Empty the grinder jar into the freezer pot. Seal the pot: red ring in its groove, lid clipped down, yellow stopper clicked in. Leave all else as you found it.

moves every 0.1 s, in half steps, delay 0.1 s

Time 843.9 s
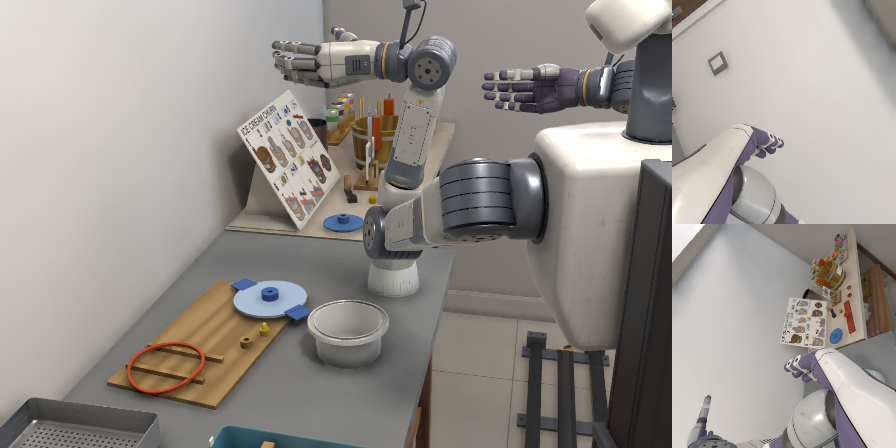C523 R565573577400492496494530595096t515488623i521606624m504606625r487607622l472604602e674613590 L485556580440488579580487559096t515512623i521394624m504394625r487393622l472396602e521640569

B526490569
B527488572
B529486574
B531483579
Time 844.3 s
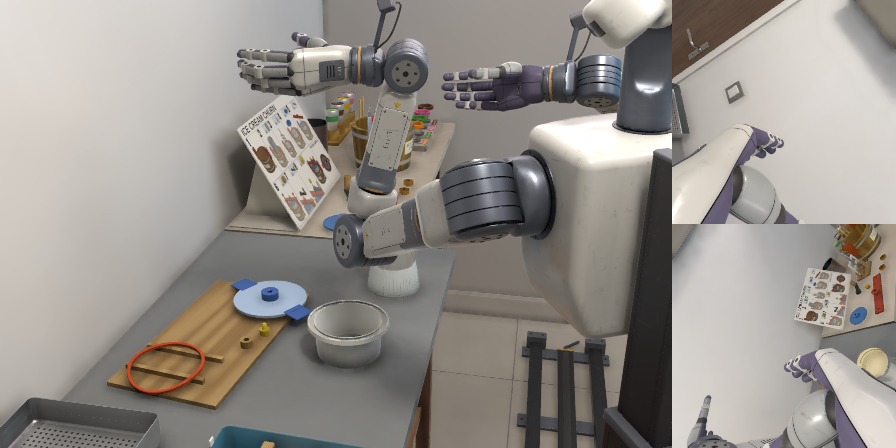C523 R550573579403492476475530592096t515488623i521606624m504606625r487607622l472604602e654613613 L472556565425488565566487574096t515512623i521394624m504394625r487393622l472396602e509640561

B530480580
B531477583
B530475583
B530472586
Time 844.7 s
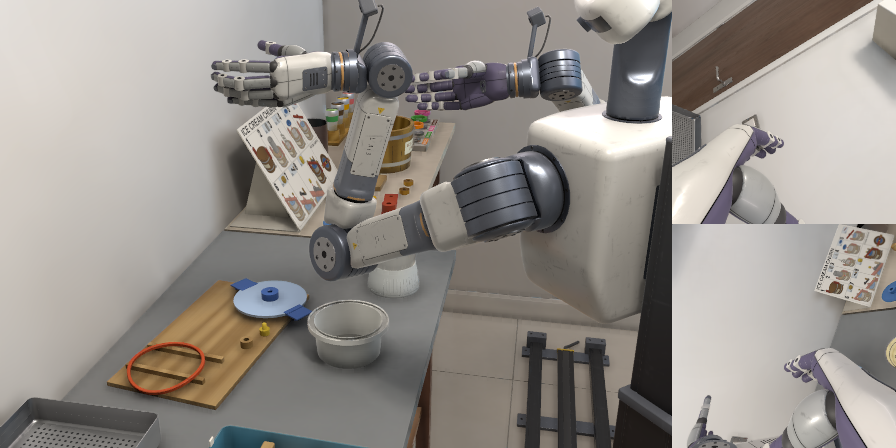C523 R536573579412492454453530583096t515488623i521606624m504606625r487607622l472604602e629613636 L463556546412488545546487588096t515512623i521394624m504394625r487393622l472396602e500640551

B528469586
B527466587
B525465587
B523464588
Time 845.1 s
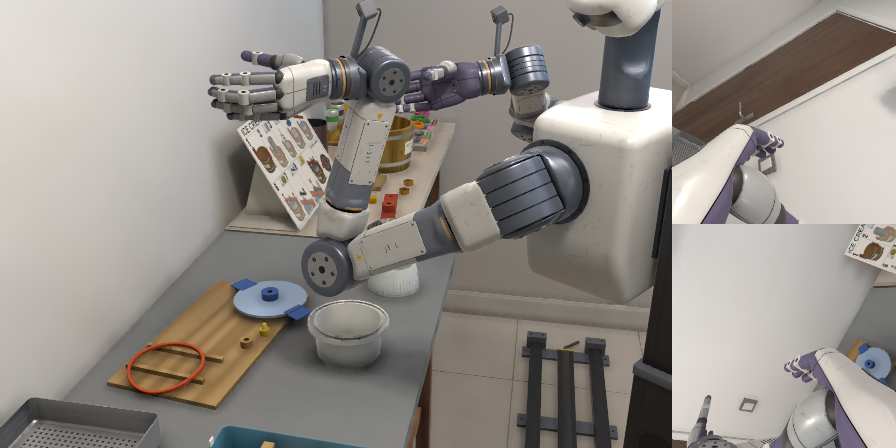C523 R526573574427492432434530569096t515488623i521606624m504606625r487607622l472604602e601613654 L464556525403488521522487597096t515512623i521394624m504394625r487393622l472396602e498640539

B519464585
B516463585
B514463584
B511463583
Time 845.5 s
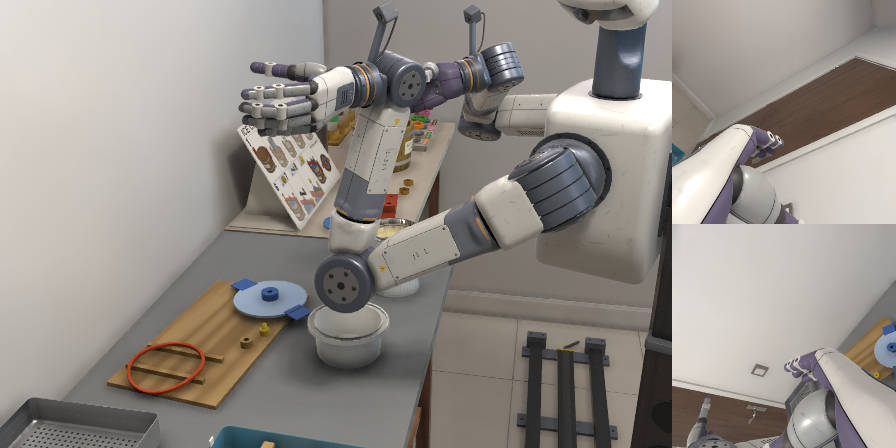C523 R522573567447492416418530549096t515488623i521606624m504606625r487607622l472604602e574613664 L475556503401488495497487599096t515512623i521394624m504394625r487393622l472396602e504640526

B508464582
B506466578
B504467576
B501469574
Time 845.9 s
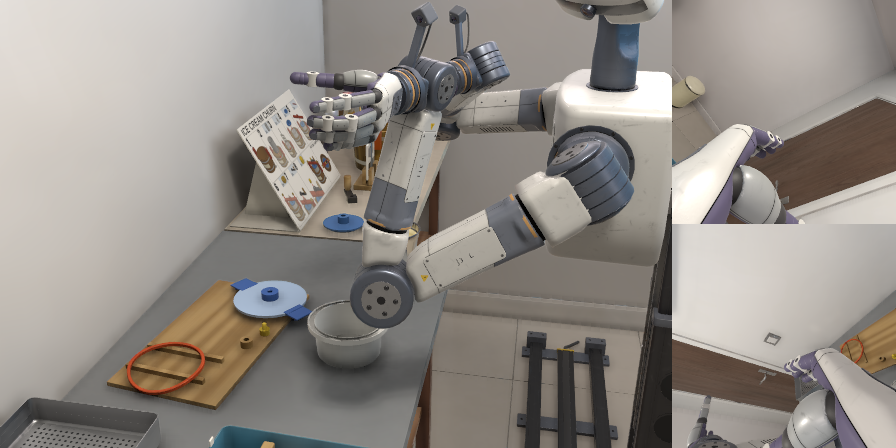C523 R524573559469492405409530528096t515488623i521606624m504606625r487607622l472604602e551613665 L494556485405488471473487595096t515512623i521394624m504394625r487393622l472396602e517640514

B499472571
B499474567
B498476564
B496479561
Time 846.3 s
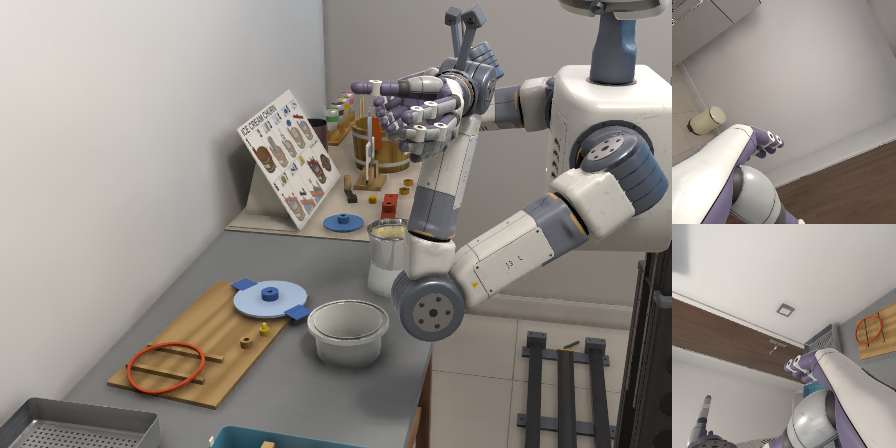C523 R531573550490492401405530508096t515488623i521606624m504606625r487607622l472604602e534613659 L517556471413488452453487587096t515512623i521394624m504394625r487393622l472396602e533640505

B495482557
B496484551
B496486546
B496488542
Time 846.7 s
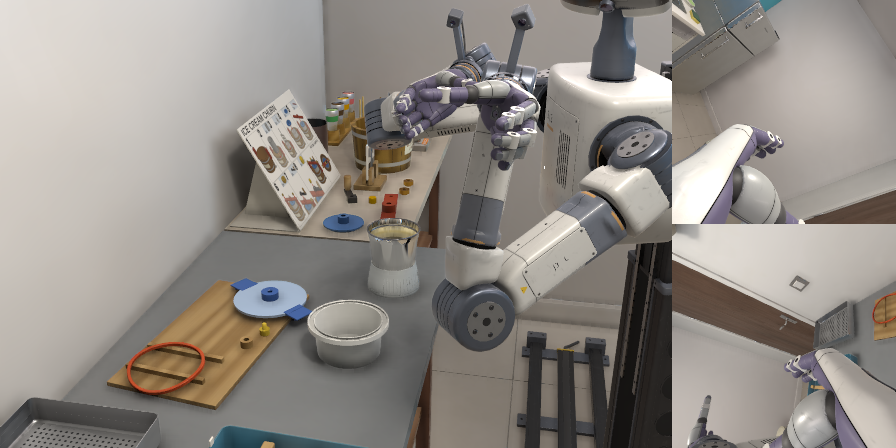C523 R539573542507492401405530491096t515488623i521606624m504606625r487607622l472604602e523613650 L539556462423488437439487578096t515512623i521394624m504394625r487393622l472396602e548640498

B496490536
B496492532
B497494527
B498495521
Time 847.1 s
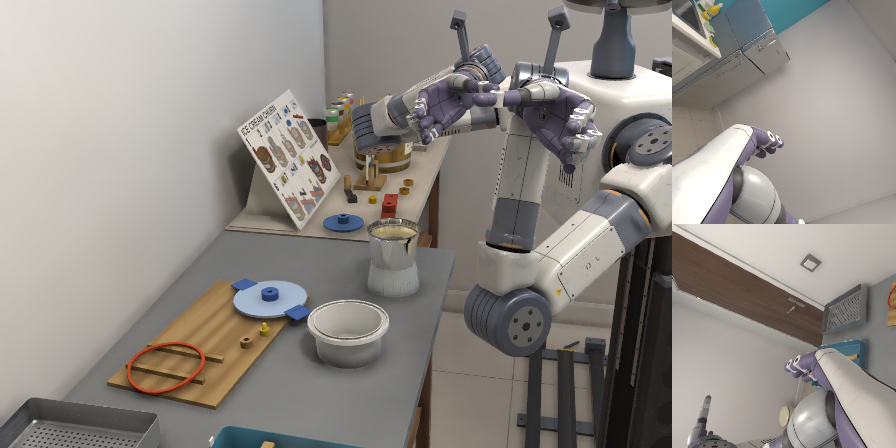C523 R545573537518492402407530480096t515488623i521606624m504606625r487607622l472604602e517613642 L554556457431488429430487570096t515512623i521394624m504394625r487393622l472396602e560640494

B498496516
B499498511
B500499505
hold
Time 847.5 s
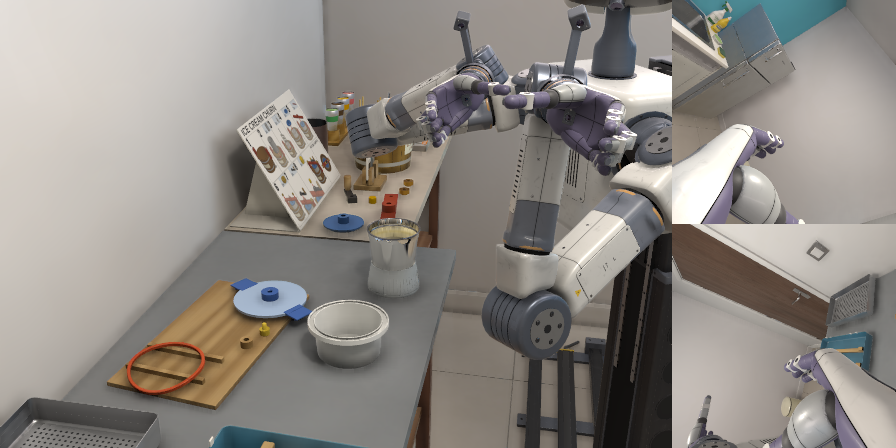C523 R548573534523492403408530476096t515488623i521606624m504606625r487607622l472604602e515613638 L561556455434488425427487567096t515512623i521394624m504394625r487393622l472396602e565640492

hold
hold
hold
hold
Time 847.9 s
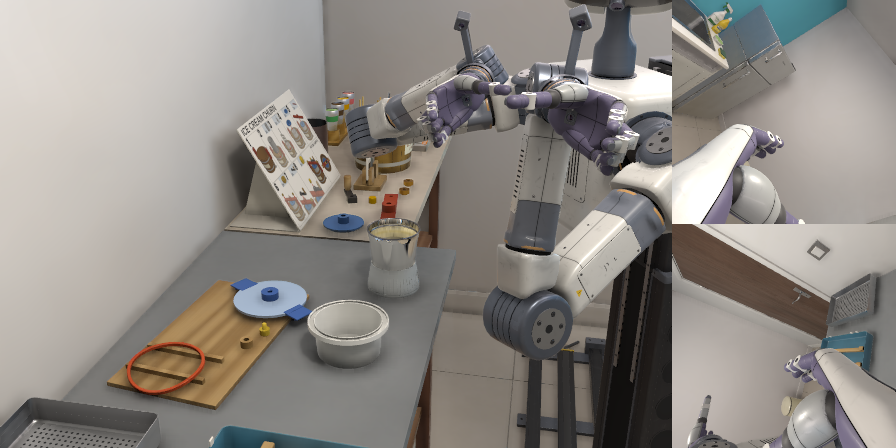C523 R548573534523492403408530476096t515488623i521606624m504606625r487607622l472604602e515613638 L561556455435488425427487567096t515512623i521394624m504394625r487393622l472396602e566640492

hold
Lt500502500i500497499m500499500
Lt500509496i500490495m500494497r500497499l500499499
Lt500516491i500483489m500487492r500492495l499494496
Lt503519487i500480485m500480486r500483488l498487490
Lt500515488i500485488m500486489r500481486l498484486
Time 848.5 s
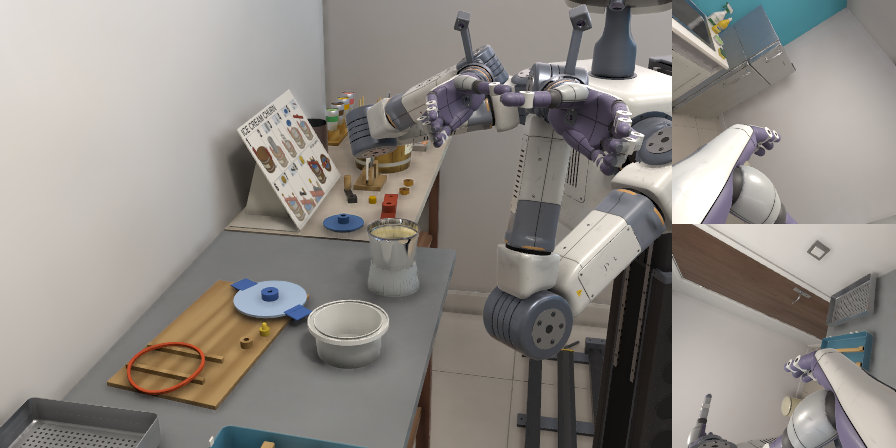C523 R548573534523492403408530476096t515488623i521606624m504606625r487607622l472604602e515613638 L561556455435488425427487566096t515525617i521382618m504384620r487387618l472393600e566640492

Lt500509492i500492492m500491492l498486486
Lt497504496m500495495r500492494l499491490
Lt498501498r500497497
Lt500500499m500498499
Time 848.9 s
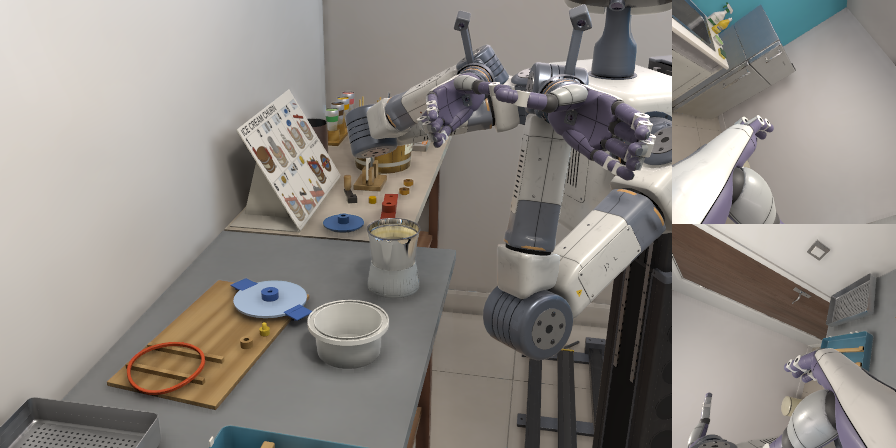C523 R548573534523492403408530476096t515488623i521606624m504606625r487607622l472604602e515613638 L561556455435488425427487566096t515536607i521371607m504371609r487370605l470378587e566640492

Rm500497500 Ll499497496
Ri498500500m500480498r500487501l500497502
Ri496500500m500453483r500460494l502476507
Ri495500500m502445459r502440468l506444494
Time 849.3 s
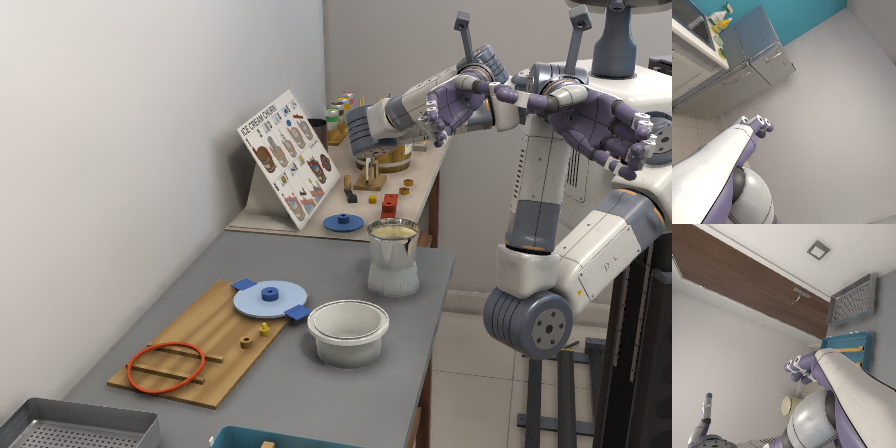C523 R548573534523492403408530476095t515488623i520606624m504591624r487597623l472602604e515613638 L561556455435488425427487566096t515536606i521370607m504370608r487369604l470377586e566640492

Rm503463455r503451451l507440465
Ri498500500m502487469r502478455l504465454
Rr501496477l501493468
hold
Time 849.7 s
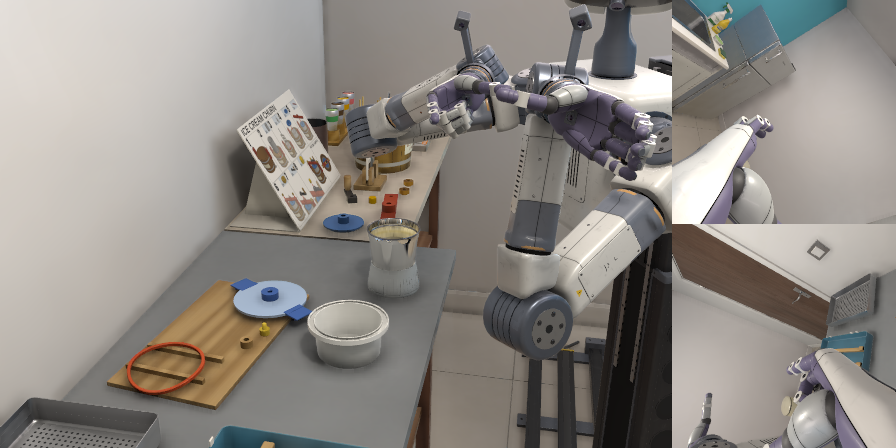C523 R548573534523492403408530476071t515488623i516605624m506544576r490540571l478537568e515613638 L561556455435488425427487566096t515536606i521370607m504370608r487369604l470377585e566640492

Rt500502501i500498501r500500497l501501495 Lt500498502i500502502m500503502r500502502l501502503
R494500505502500501500t500511501i500489501 L492510512500502500500t500491508i500511509m500511509r500511509l502505506e495512524
R486500511503500503500t500512501i500488501 L480524527500504500500i500502501m500501500r500506505l501502503e497528539
R471502521507498504500t500513501i500487500l500500499 L463542548499508498500t500501499i500500501m500500501r500502502l500501501e507546546
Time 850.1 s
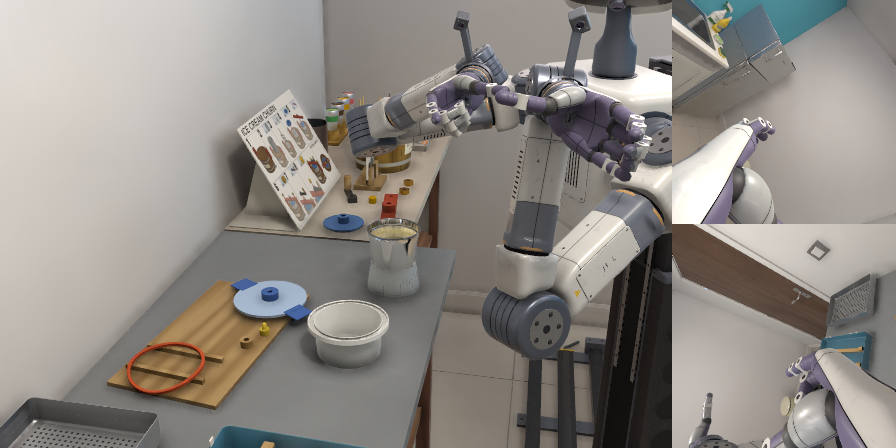C523 R548573534523493403408530476062t515493624i515597626m506544575r490540566l479539560e515613638 L560558456434488426427486567096t515531611i521376612m504376614r487376610l471380589e565641494

R460502530509498505500i500488500 L452554563499510498500t500500501i500504503m500505504r500503503l501503503e520558547
R452502536510498507500i500487500 L446562572499512498500i500504504m500505504e529562552
R449502539512496508500t500503498i500488500 L445564574498512499500t500497502i500506504m500506504e535562552
R447504541514496508500t500508499i500488500 L448566572499514498500t500497502e540560549
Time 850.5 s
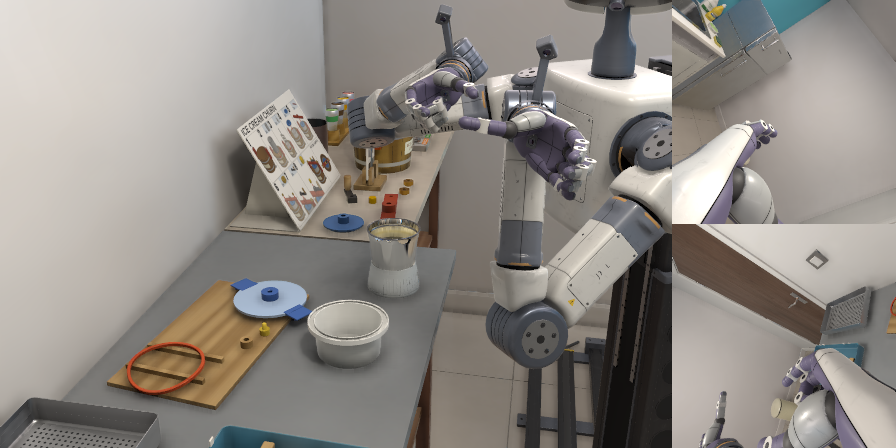C523 R539574540525500403407527476043t515504625i515581625m506544575r490540566l479539560e515612650 L550569470429488431432488572096t515529613i521379614m504379616r487379613l472383593e568652504

R444502542514496508500t500510500i500488500 L447566574499516498500e541554545
R447502541514496508500t500511500i500488500 L452564573499516498500t500498501e545550540
R447502539514498508500t500510500i500495500 L455564575497520497500t500497501i500502501m500501500e550546535
R445502538514498510500t500510500i500495500 L461566576497524497500t500485506i500510504m500505501e556546531
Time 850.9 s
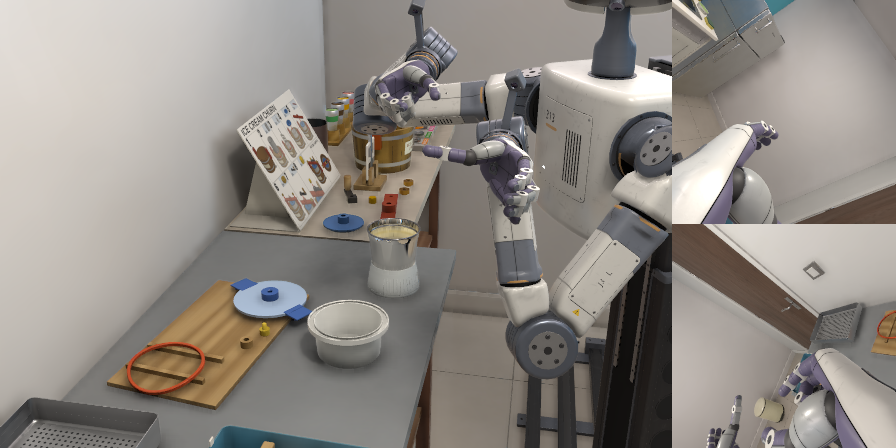C523 R529575548527511404406525476026t515514625i515568625m506544575r490540566l479539560e518609665 L540581484423488438439490578096t515527615i521381616m504381617r487380614l472383593e577664513

R447504541514496510500t500511500 L467568578497526495500t500500501i500499500m500499500e561544526
R447506541516496509500t500511500 L473568580497530495500t500503499m500498500e565540519
R448510541516498509500t500507498i501491498m500500499 L477568581495534494500t500507497i500495498e571536508
R448514541516498509500t499500500i500499500 L481568580495538494500e575534499
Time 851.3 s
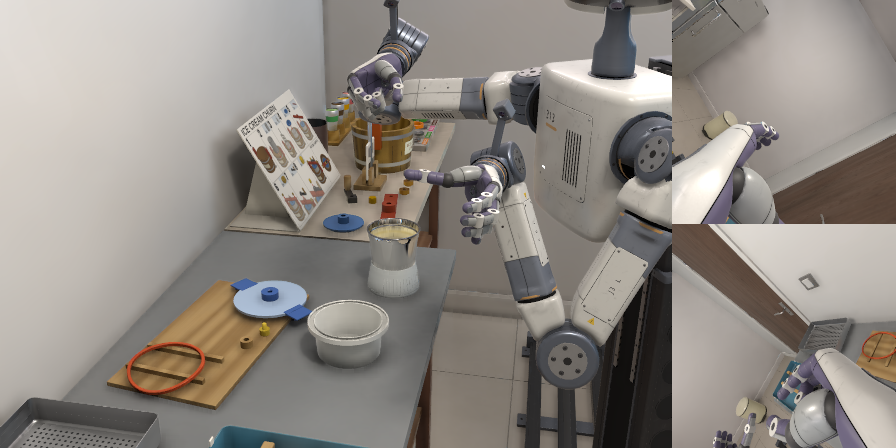C523 R516576557528524407405520476009t515529625i516563625m506544575r490540566l479539560e522606676 L532597503411489456457494590096t515524617i521382616m504381618r487380614l472383593e589673519

R451516540516496511500t500505499i500495499 L488564578495538494500e576526491
R453520540518496511500t500498501i499504501 L492562577496540493500e576520482
R457524542518496511500t500501500m500500501 L496560572496540493500e574516476
R458530544518496509500 L499558568496540493500e576514481
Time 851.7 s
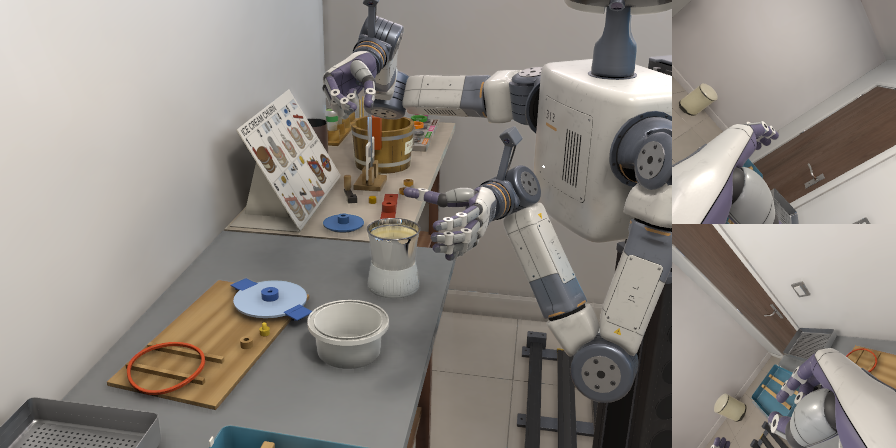C523 R506580566528537411404516476006t515531624i516560625m506544574r490540566l479539560e526605683 L529610520402493482483498598096t515525616i521382616m504381618r487380614l472383593e605679518

R461532543518496509500t500501500 L499554566495538494500e573510479
R463534541519496512500 L501554569493540494500e563502468
R465538540519496512500 L499556568493540494500e552496457
R469540537518496511500 L499554566495540494500e543490454
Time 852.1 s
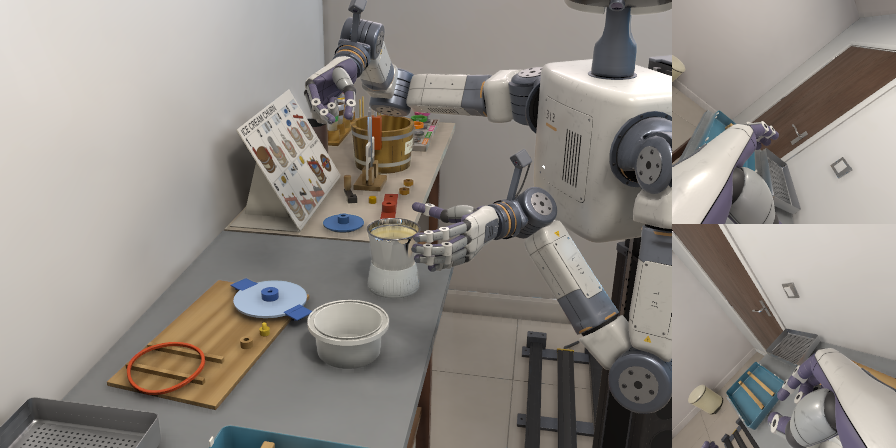C523 R498588575528550418404512475007t515531624i515562626m506544575r490540566l479539560e529606688 L529622536401497511511502599096t515525616i521382616m504381618r487380614l472383593e620681513

R472542538518496511500 L498554566495540494500e534488454
R474546538519496512500 L499554568495540494500e524486455
R479548538519496512500 L499554568494538492500e517484457
R479550536519496512500 L496556570494540492500e508484459
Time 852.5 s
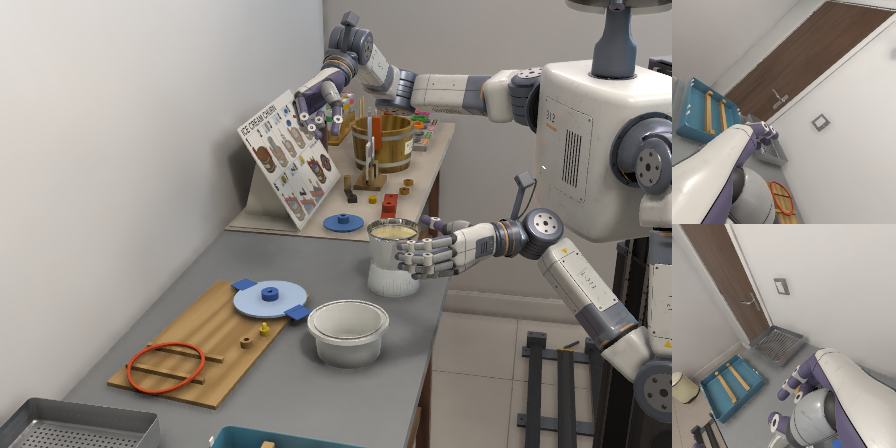C523 R492597583525563426404507473007t515531624i515562626m506544575r490540566l479539560e532607693 L529634551408502538538504592096t515525616i521382616m504381618r487380614l472383593e627679504

R482552534518496511500 L497554568495540494500e500484463
R484552535518496509500 L497556568495540494500e494486465
R484550535519498512500 L497554568495540494500e486486469
R484552535519498512500 L494554569493540494500e477486472
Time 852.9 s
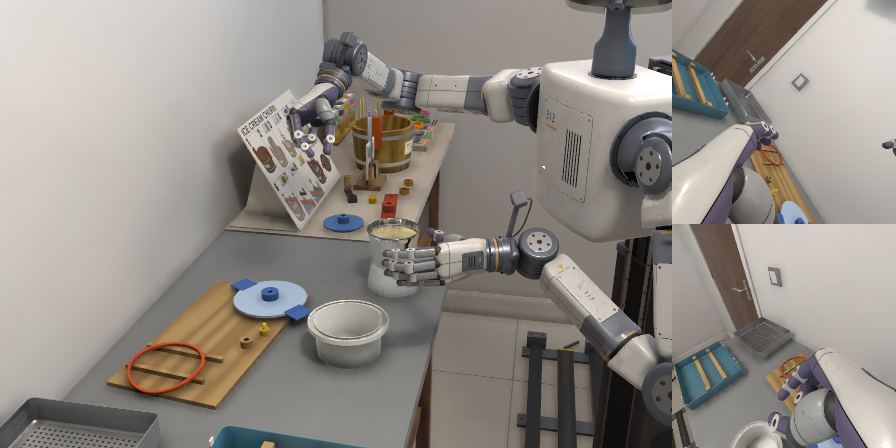C523 R489608591522573436404503471007t515531624i515562626m506544575r490540566l479539560e536608696 L529645566422507562562505578096t515525616i521382616m504381618r487380614l472383593e628676496

R484554533519496512500 L494554569493540494500e471486479
R484552533518496511500 L494554571493540494500e464488481
R484552533518496511500 L494554569496540493500e456488485
R484552535518496509500 L494554571496540493500e449488489
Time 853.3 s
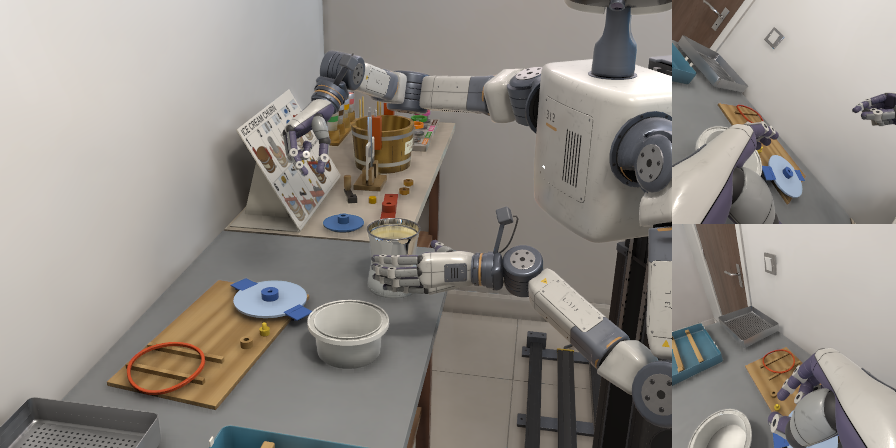C523 R485620598517583447405499469007t515531624i515562626m506544575r490540566l479539560e539609700 L528657582443513581582505557096t515525616i521382616m504381618r487380614l472383593e622673492

R484552535520496510500 L494554571493538494500e443486494
R484550533518496511500 L494554571493538494500e436486498
R485546529516496511500 L493554573493540494500e429484502
R489536522512498508500 L494548565495536494500e432484505
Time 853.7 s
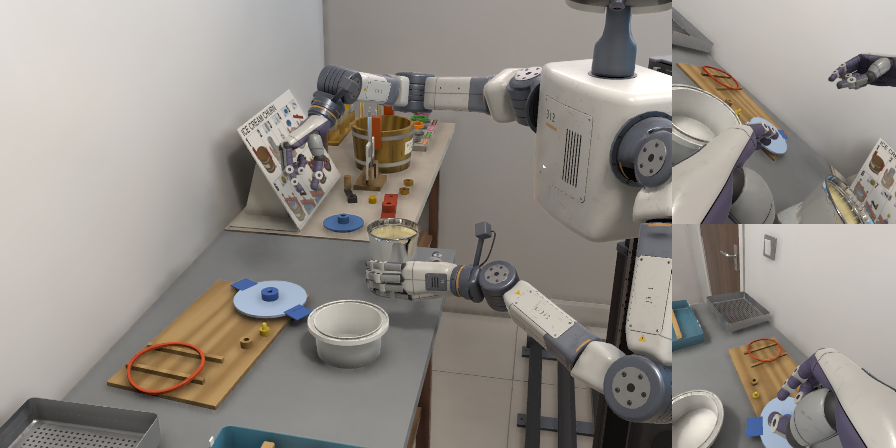C523 R482631606511590458406496465007t515531624i515562626m506544575r490540566l479539560e542610702 L528669597468518593595502532096t515525616i521382616m504381618r487380614l472383593e611671491

R492524514509498505500 L496536551497528497500e442484506
R498512508 L497522530496518499500e461488505
R499504504 L499508512e481494501
L499502502
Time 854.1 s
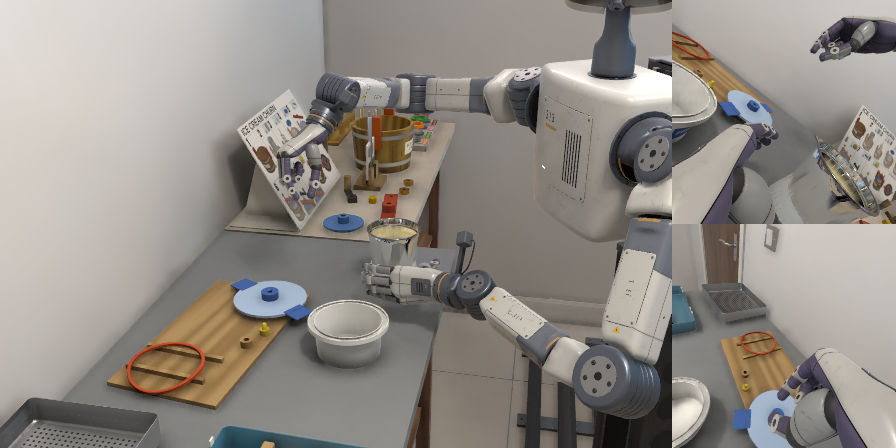C523 R480635609509593463407495464007t515531624i515562626m506544575r490540566l479539560e543610703 L528675606485521597599500515096t515525616i521382616m504381618r487380614l472383593e600668492

hold
hold
L496502520t500497502i500505503m500505503r500506504l500505504
L495506538t500495503
L495510553501500498500i500505503m500505503r500506504l500505504
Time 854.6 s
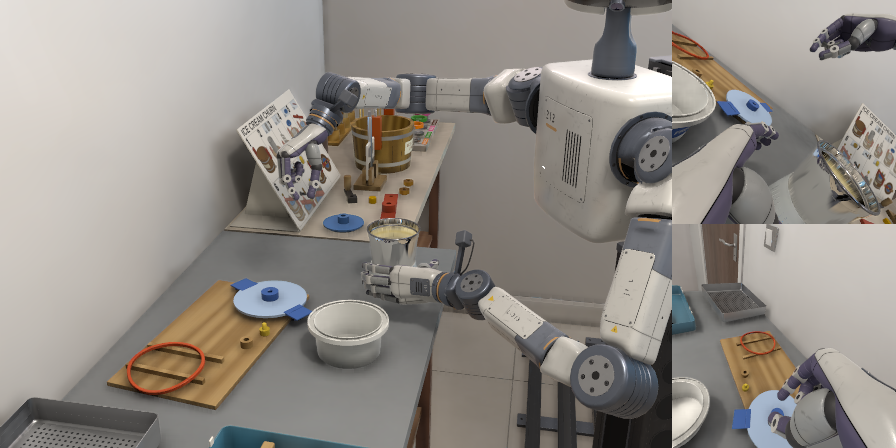C523 R480635609509593463407495464007t515531624i515562626m506544575r490540566l479539560e543611703 L528676607485521597599501515096t515525616i521383617m504382618r487381615l472385594e599668493

R500500500 L494510557i500503502m500503502
L493510558t500498501e484514554
L493510554500498500500t500498501e485512552
L492508550t500495501i500503501m500502500
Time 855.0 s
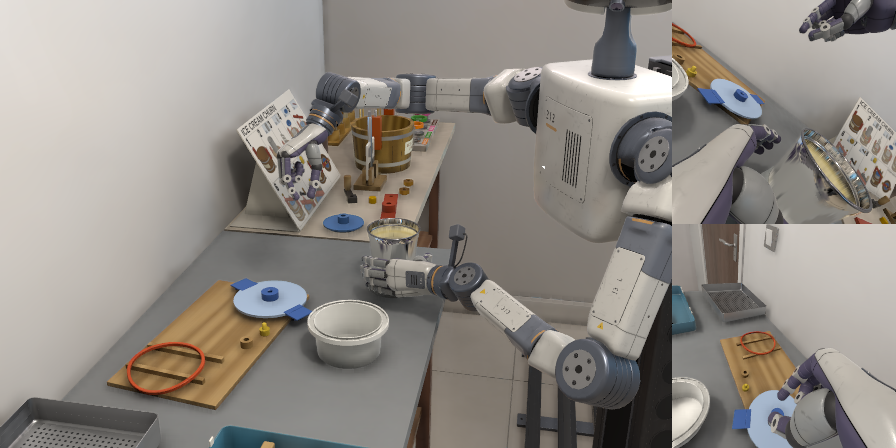C523 R480635609509593463407495464007t515531624i515562626m506544575r490540566l479539560e543611703 L526678619486521597599500515096t515520619i521388620m504387622r487387619l472390598e596672504

L494508542t500499500i500500501m500500501
L497504526i500499500m500499500
Lt500502500m500499500
hold
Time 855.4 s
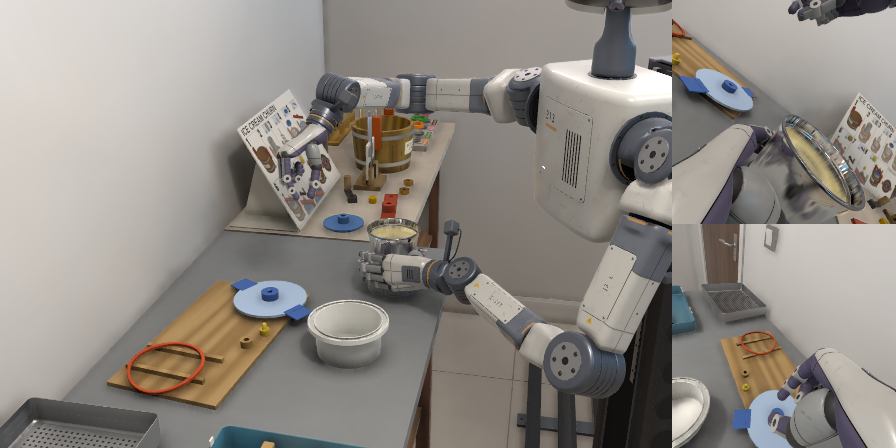C523 R480635609509593463407495464007t515531624i515562626m506544575r490540566l479539560e543611703 L525679628485520597599500515096t515517620i521388621m504388622r487387619l472390598e595674512

hold
hold
Lt500496502i500507503m500507503r500507503l500506504
Lt500488504i500513504m500513503r500513503l500510507
